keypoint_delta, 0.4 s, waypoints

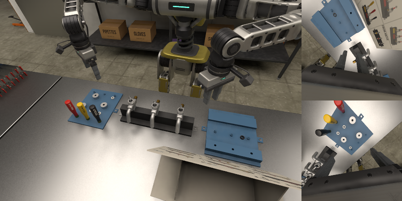R -301 442 617, 0 100 0, -62 0 79, 110. L 178 438 403, -1 100 0, -89 -1 -45, 29. Base. Camera 1498, -6 73 68, 100 8 0

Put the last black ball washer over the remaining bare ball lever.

R500500500500500501500500500 L627594462513500484486500517 B500500500
